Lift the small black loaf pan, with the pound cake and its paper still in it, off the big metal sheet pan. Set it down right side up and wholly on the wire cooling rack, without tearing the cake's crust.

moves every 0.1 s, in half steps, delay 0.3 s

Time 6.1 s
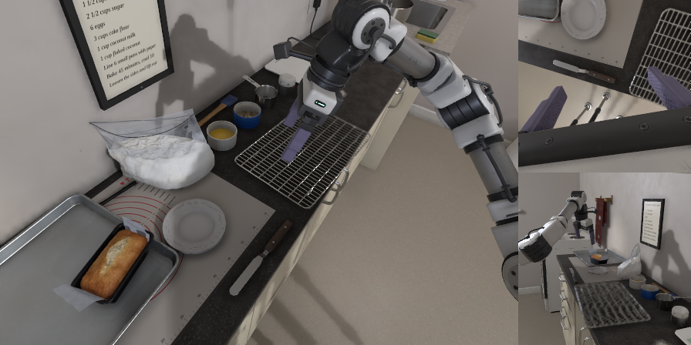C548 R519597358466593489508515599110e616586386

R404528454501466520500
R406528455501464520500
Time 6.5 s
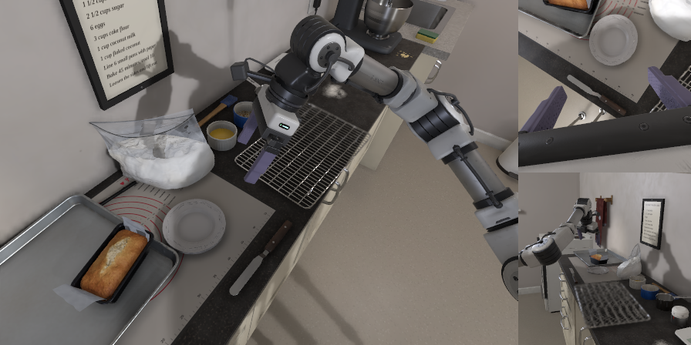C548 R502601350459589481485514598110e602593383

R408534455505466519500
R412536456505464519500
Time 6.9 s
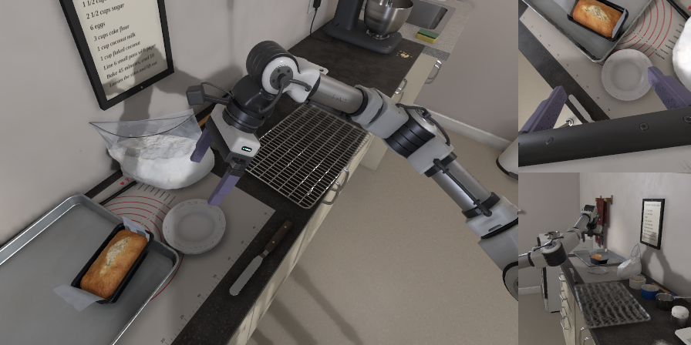C548 R481608339454583470457508590110e588599376

R421542461507464517500
R425544464509464518500
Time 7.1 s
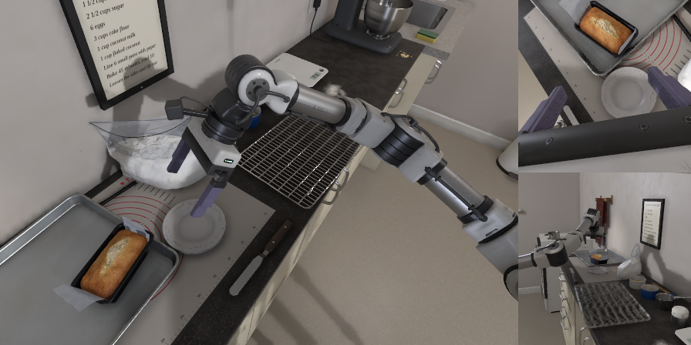C548 R472611335453581466446504584110e582602372

R434546469509466518500
R442548472510468516500
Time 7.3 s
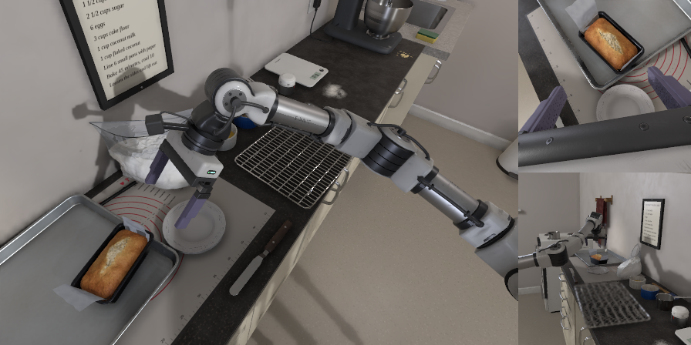C548 R464615331453579461435499576110e575604366

R455542479508472513500
R466536484509476509500
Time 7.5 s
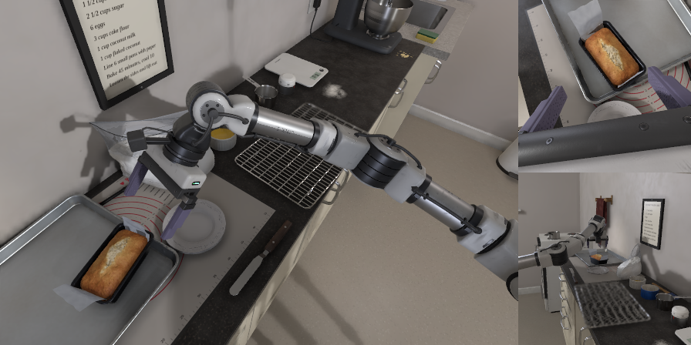C548 R458618328453578458428494570110e569606359

R479526493507484507500
R489516494505490505500
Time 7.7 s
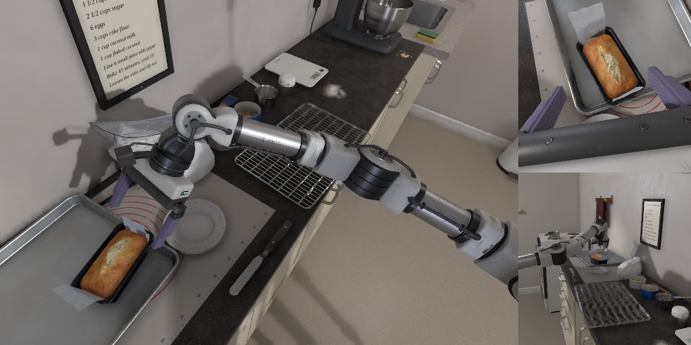C548 R451625324454577455420487558110e565608353

R496508499502496502500
hold
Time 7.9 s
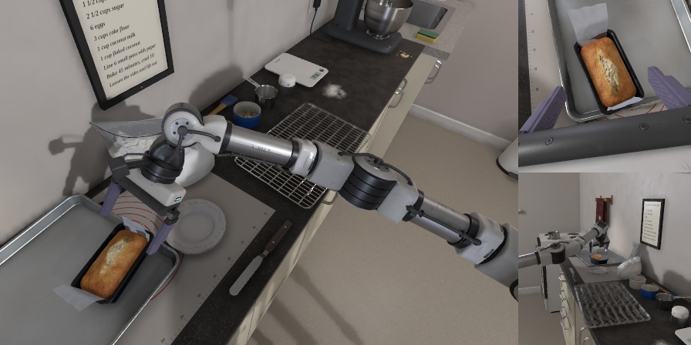C548 R448627323455576453417484553110e561609347

hold
hold
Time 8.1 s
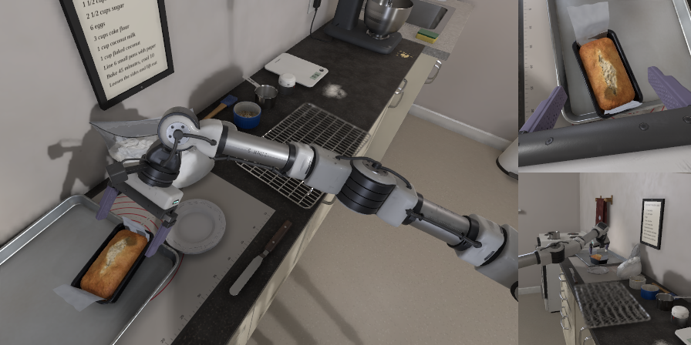C548 R447629322456576453415481549110e560609344

R500500500
hold
hold
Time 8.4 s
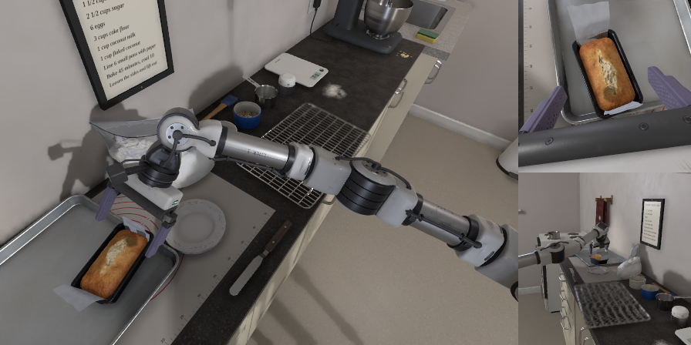C548 R447629322456576453415481549110e560609344

hold
hold
hold
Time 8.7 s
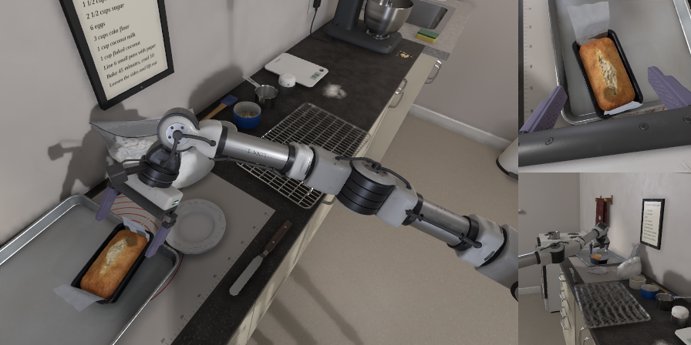C548 R447629322456576453415481549110e560609344

hold
hold
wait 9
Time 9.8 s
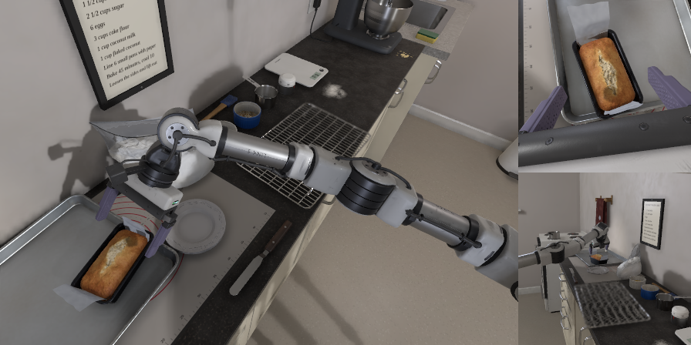C548 R447629322456576453415481549110e560609344

hold
hold
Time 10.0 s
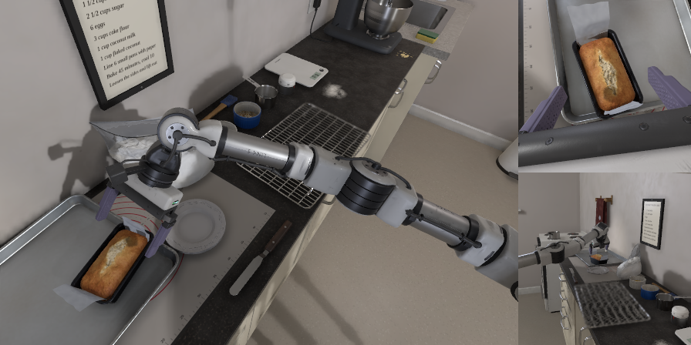C548 R447629322456576453415481549110e560609344

hold
hold
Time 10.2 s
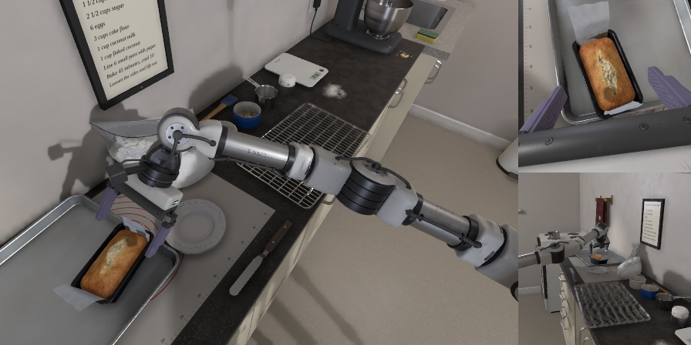C548 R447629322456576453415481549110e560609344

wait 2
R496508501
R489518502502502502500
R484536501502504502500
R483548503502504502500
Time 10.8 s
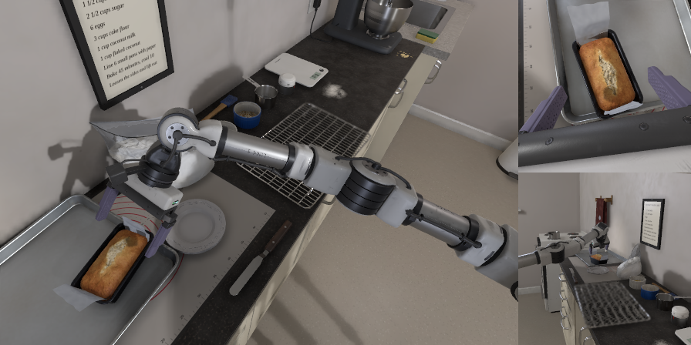C548 R447629322456576453415481549110e560609344

R484552499
R486548500
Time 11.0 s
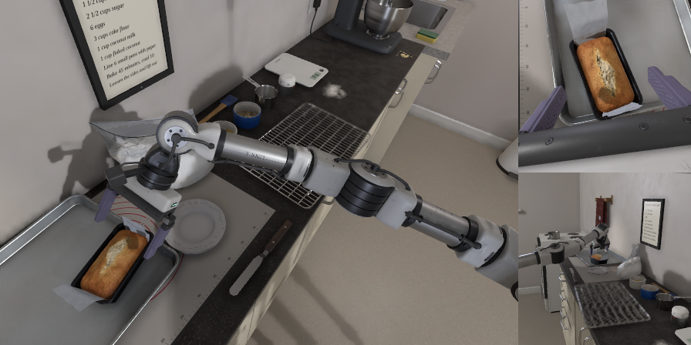C548 R446632323455576454415480549110e559609343

R488542500
R492534501
